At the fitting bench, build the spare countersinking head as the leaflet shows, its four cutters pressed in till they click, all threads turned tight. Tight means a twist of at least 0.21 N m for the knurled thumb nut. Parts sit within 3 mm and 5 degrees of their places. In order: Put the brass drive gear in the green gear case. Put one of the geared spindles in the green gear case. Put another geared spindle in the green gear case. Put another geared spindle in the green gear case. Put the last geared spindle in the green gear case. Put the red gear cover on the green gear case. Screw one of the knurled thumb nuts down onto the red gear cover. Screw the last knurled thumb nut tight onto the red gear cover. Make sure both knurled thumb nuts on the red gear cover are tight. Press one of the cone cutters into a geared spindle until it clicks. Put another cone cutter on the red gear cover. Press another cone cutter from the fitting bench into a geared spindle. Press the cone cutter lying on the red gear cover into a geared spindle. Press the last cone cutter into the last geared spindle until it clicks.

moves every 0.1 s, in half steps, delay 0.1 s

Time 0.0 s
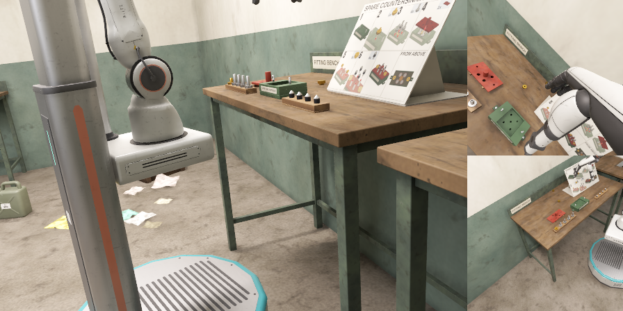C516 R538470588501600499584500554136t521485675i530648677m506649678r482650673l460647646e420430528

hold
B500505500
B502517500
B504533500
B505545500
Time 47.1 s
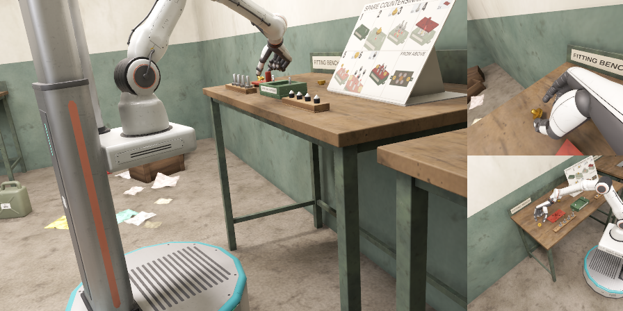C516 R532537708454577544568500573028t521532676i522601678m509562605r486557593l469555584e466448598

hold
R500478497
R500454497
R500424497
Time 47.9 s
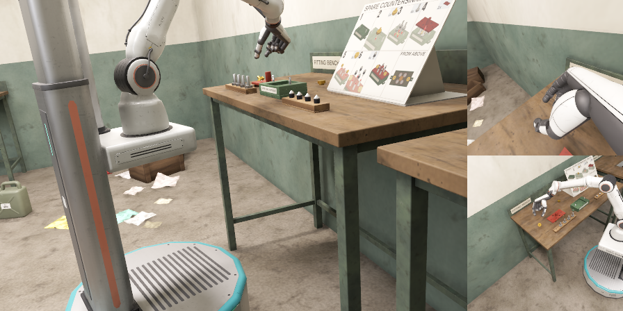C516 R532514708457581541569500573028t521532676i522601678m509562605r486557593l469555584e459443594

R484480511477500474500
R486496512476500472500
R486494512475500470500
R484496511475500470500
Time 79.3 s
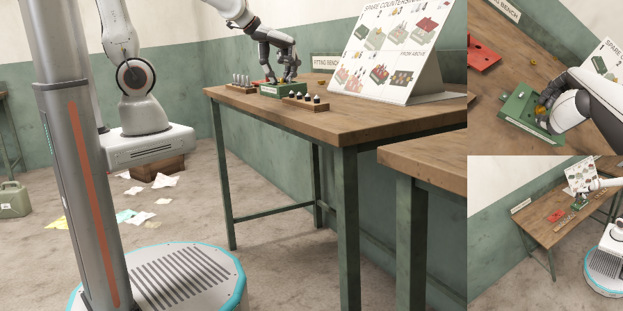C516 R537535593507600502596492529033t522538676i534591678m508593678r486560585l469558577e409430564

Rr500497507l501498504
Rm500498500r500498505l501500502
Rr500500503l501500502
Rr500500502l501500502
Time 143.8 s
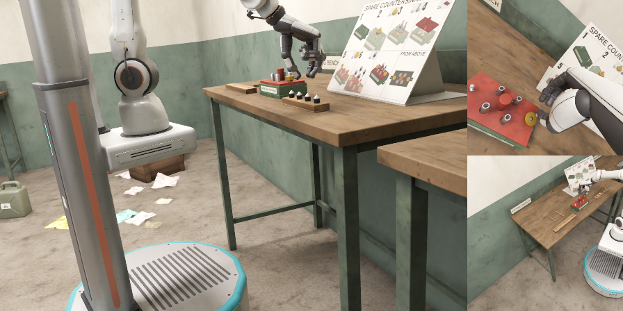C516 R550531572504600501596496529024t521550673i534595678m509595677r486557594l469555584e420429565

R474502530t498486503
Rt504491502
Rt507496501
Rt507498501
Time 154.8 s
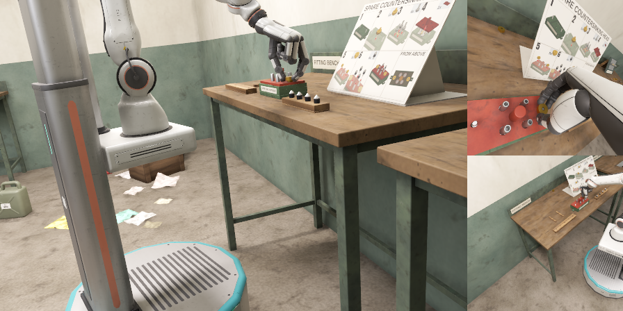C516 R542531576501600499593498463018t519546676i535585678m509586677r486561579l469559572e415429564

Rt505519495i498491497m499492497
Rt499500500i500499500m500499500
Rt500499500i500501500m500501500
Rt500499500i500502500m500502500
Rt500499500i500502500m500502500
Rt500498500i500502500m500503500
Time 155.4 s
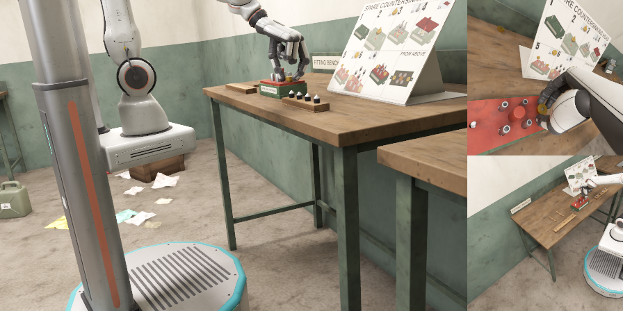C516 R542531576501600499593499463023t520543676i535588678m509588677r486561579l469559572e415429564

Rt500494500i499508500m500507500r500497504l501498505
Rt501493500m500506500r500496505l500498505
Rt501493500i499505500r500497509l501497508
Rt502495500r500499505l500499505
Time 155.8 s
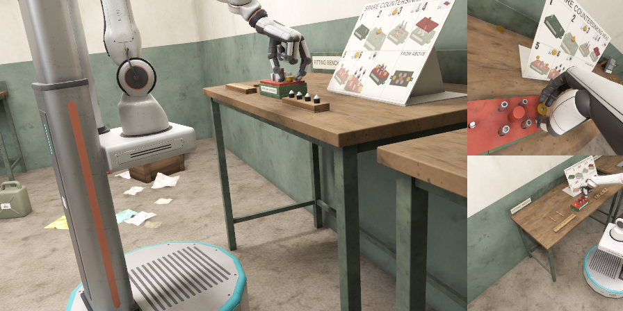C516 R542531576501600499593499463035t520538676i534595678m509595677r486557585l469557578e415429564

R498502499t501496500r500500504l500500504
Rt501497501r500500503l501500502
R498502499500492500500t501502500i499498500m500499500r500500505l501499503
R498502499500478500500t501510499i499495499m500496499r500500501l501500500
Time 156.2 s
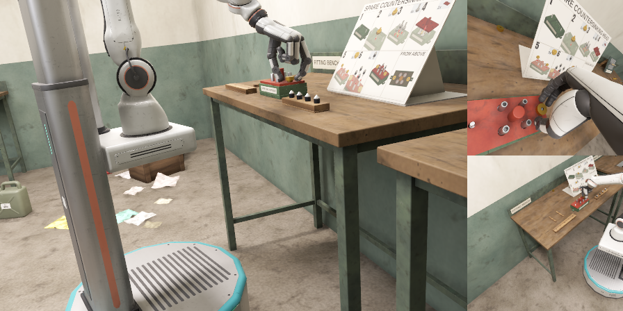C516 R542531576501600499594499465037t522536676i534595678m509595677r486557591l470556582e415429564

R498502499500466500500t501517496i499492498m499493498r500501496l501501496
R498502499500462500500t500516496r500500496l501501496
R498500499500462500500t498493502i501505501m500504502r500500503l500500503
R501500498501464498500t498491502i501507501r500500503l500498504
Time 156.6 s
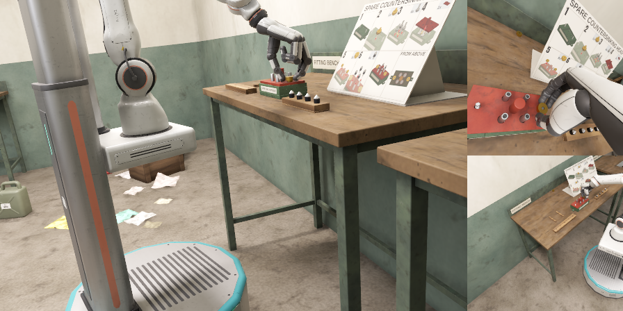C516 R542532576501600499599499490024t523544675i533591677m508590676r486557589l470557580e413429564

R501500498501464498500t497490503i501507502r500500503l500498504
R498502499502466501500t498492502i500502501m500502500r500500502l500500502
R498502499503466500500t498493501
R498502499501464498500i500498500
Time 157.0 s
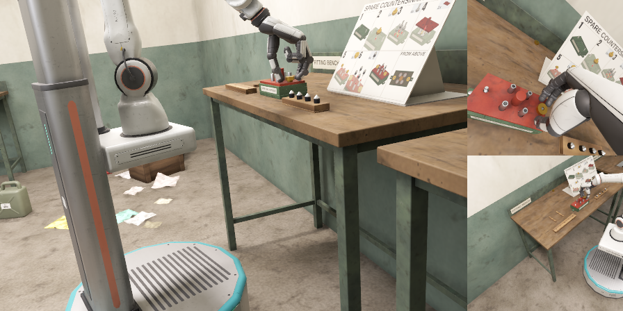C516 R542531576501600499599499516038t522536677i534596679m509595678r486557593l469555585e414429565

R498502499501464498500
R500502500501460498500t498498500
R500502500503458500500t499500500
R501502498503454500500
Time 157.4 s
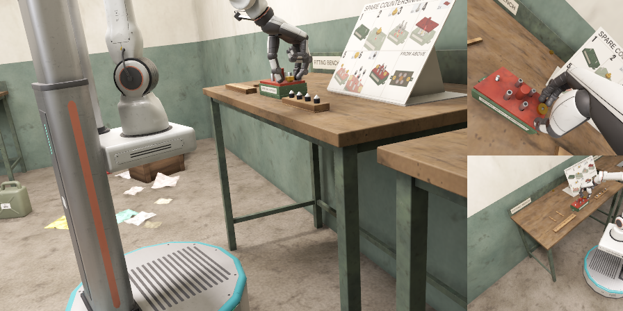C516 R542531576501600499590500543040t521534677i534595679m509595678r486557593l469556585e418429565

R501500498501456498500t499501500
R503500500502468497500t499502500
R502500501503486500500
Rt499502500
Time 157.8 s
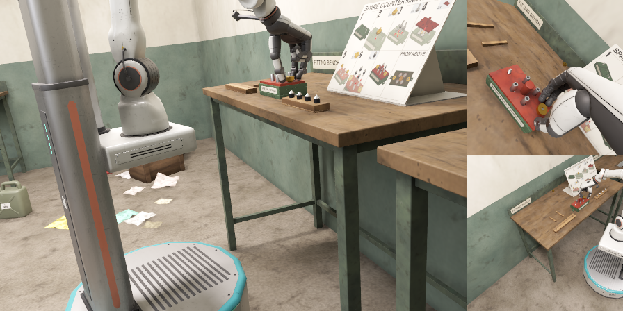C516 R542531575501600500578499562038t521535677i534595679m509595678r486557593l469556585e424429565

Rt499502500
R500500500501500498500t499503499i500497499m500499500
Rt500507499i500493499m500495500
hold
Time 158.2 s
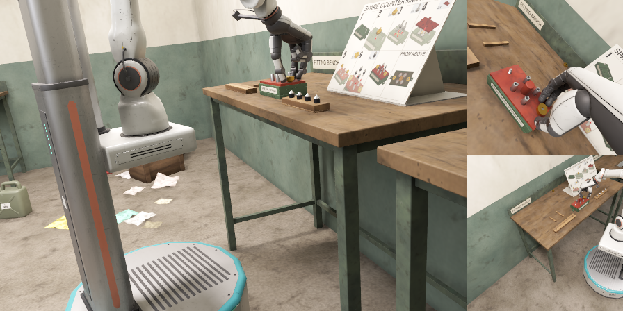C516 R542532575501600500578499563033t520538677i534592678m509594678r486557593l469556585e424429565

Rm500495500
Rt501503500i500496500m500495500
Rt500503500m500495500
Rt500503500i500501500m500495500
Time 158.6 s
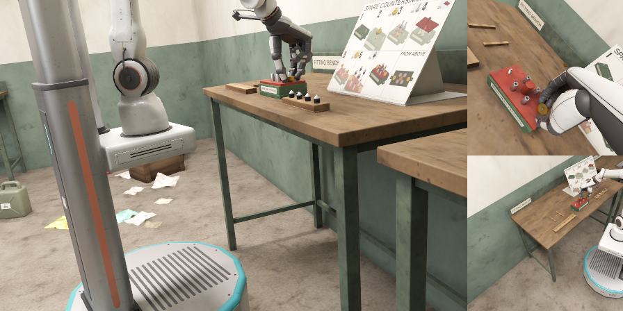C516 R543532575502600500578499563023t521543676i534588678m509587678r486557593l469556585e424429565

Rt501501500i499499500m500499500
Rt502515496i498492498m500493497r500500498l501500498
Rt503526491i498486496m499488494r500500496l501501496
Rt503526491r500500496
Rt503526492i498487496m499487495r500500496l501501496
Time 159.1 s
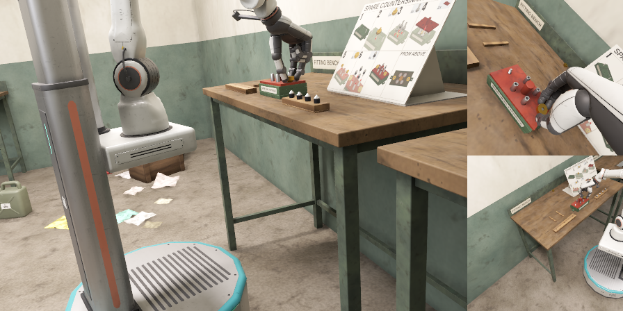C516 R543532575502600500578498563019t521545676i534586678m508585677r486558590l470556582e424429565

Rm500488495r500500496l501501497
Rr500500496l501501497
Ri497487496r499501496l500501497
hold
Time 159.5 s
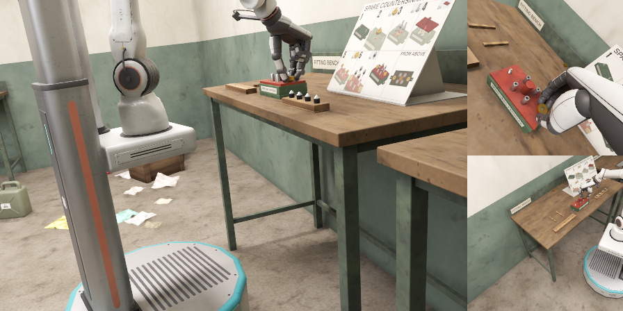C516 R543532575502600501578498563019t521545676i534586678m509585678r486558586l470558578e424429565

Rr500501496l500501497
hold
R499502502r500501497l500501497
hold
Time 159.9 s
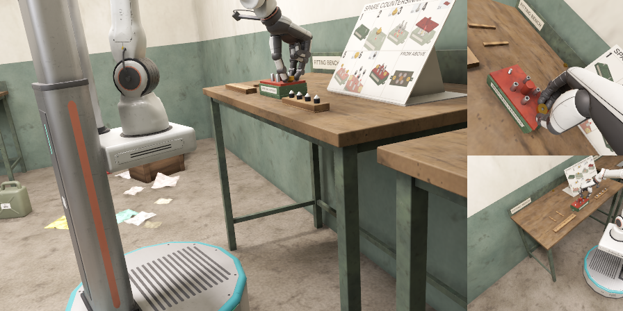C516 R543532575502600501578498563019t521545676i534586678m509585678r486559581l469559574e424429565

Rt503529490i498485495m500487494r499502498
Rt503532488i497484494m499485493l500500499
Rt504536486i497482493m499483492r499502499
R499502502500506500500
R499500502500522500500
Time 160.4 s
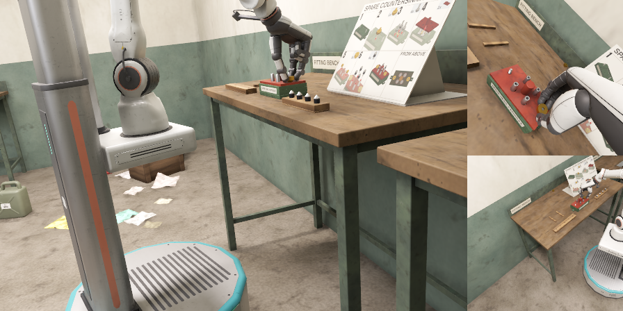C516 R543532575502600500579498561018t520545676i534585678m508585677r485561580l469559572e424429565

R497502500499536502500
R497502500499542502500
R497502500498544499500
R498502499498542499500t510535486
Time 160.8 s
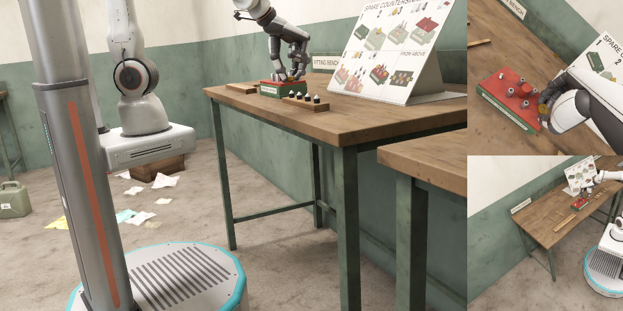C516 R542532576501600500593499536017t515547675i535585677m508585678r485561580l468559572e417429565

R498502499498538499500
R500502497497536500500
R500502497497536500500t513535487i495483494
R500502497499536502500
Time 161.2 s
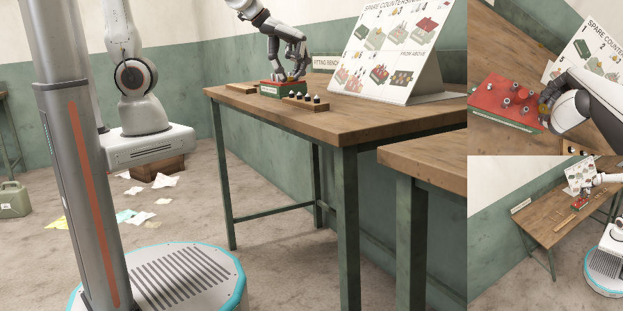C516 R542532576501600500600499510017t516547675i535585677m508585678r485561580l468559572e413429565

R500502497499534502500
R500502497497526500500t513535487i496481493
R500502497497514500500
hold
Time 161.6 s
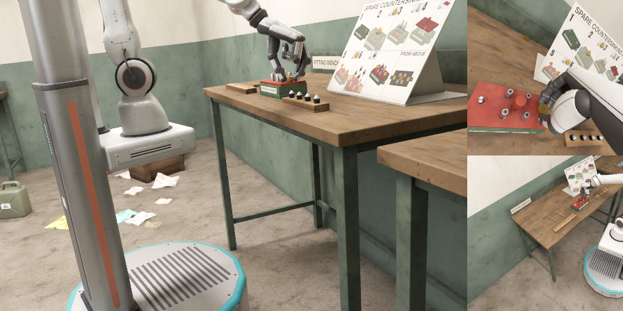C516 R542532576502600499600498492017t516547675i535586678m508585677r485561580l468559572e412429564

Rt515535486
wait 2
Rt508518495i497490497m500492497
Rt499500500i500499500m500500501
Rt500499500i500501500m500501500
Rt500499500i500502500m500502500
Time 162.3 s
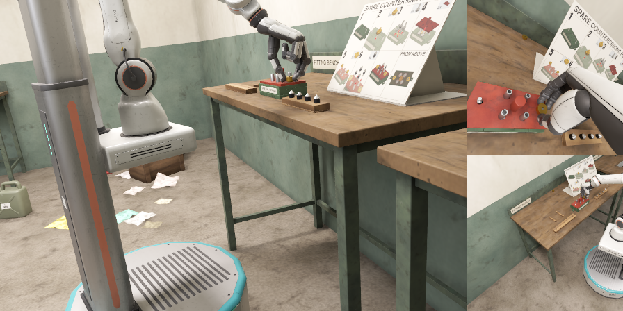C516 R542531576502600499600498491019t516545676i536587678m508585678r485561580l468559572e412429564

Rt501499499m500502499
Rt501498500i500503500m500503500
Rt503492501i500509500m500510500r500497504l501498503
Rt505490501i500512500m500510500r501495505l500498504
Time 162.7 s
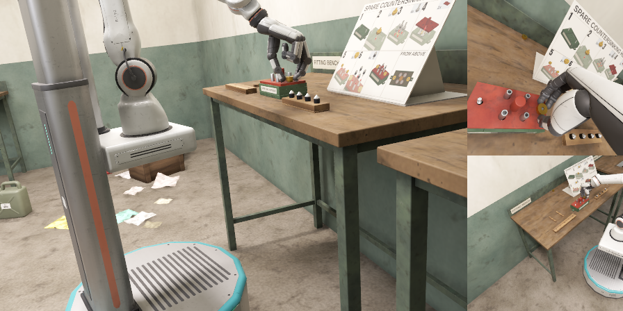C516 R542532576501600499600499491024t516543675i535589678m508588678r485561580l468559573e413429564

Rt506489501i499511500r500498508l501497508
Rt505492501i498503500r500499505l501499505
Rt504494501i499498500r500500504l501500504
Rt503496501r500500503l501500502
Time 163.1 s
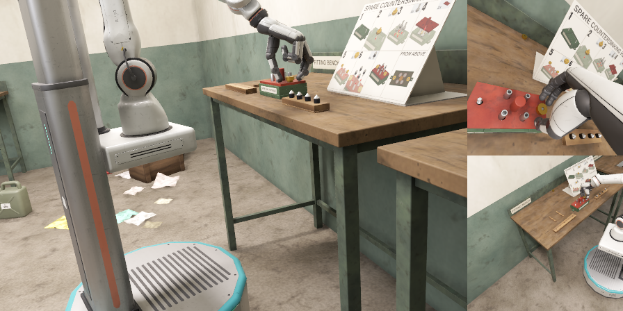C516 R542531576501600499600499491043t522534676i534600678m509597678r486557588l469556580e413429564

Ri500498500r500500503l500500502
Rt501499500r500500503l500500502
Rr500500503l500500502
Rt501500500r500500503
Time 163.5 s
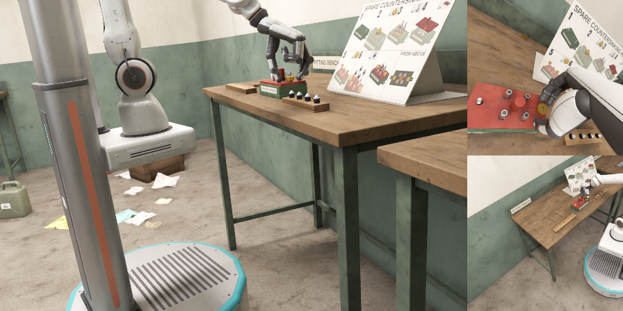C516 R542531576501600499600499491043t523532677i534597678m509597678r486557592l469556583e413429564

R500494500t500501500l501499501
R500480500t500501501l501499501
R501456506500502500500t499502500
R499438517500506500500t498503500
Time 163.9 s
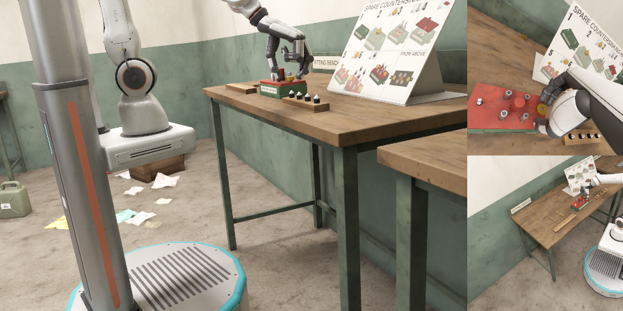C516 R542529576501600499600499491043t523533677i534597678m509597678r486557594l470555584e411429564

R502434534500510500500
R504448551502516501500
R506466555502516504500
R504480544500512503500
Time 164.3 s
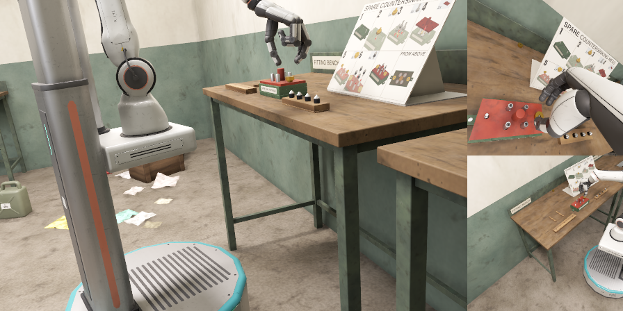C516 R543516584501600500598499481040t521536677i534597678m509597678r486557594l470555584e411429563

R503488525502506501500
R500494510
R499498502
R500500500500500500500
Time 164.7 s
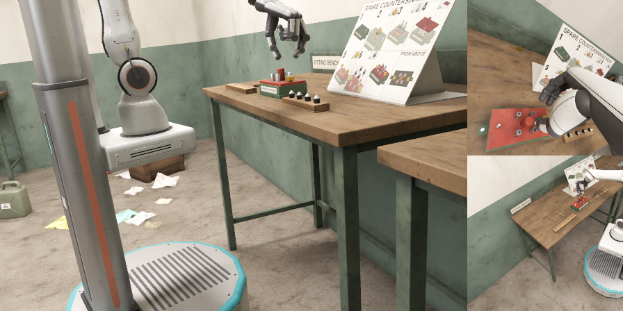C516 R543514589500600500597500477040t521536677i534597678m508597678r486557594l470555584e413429563

hold
R498500499
Rt500498500i500503501m500499500
Rt500488502i498515503m499489494
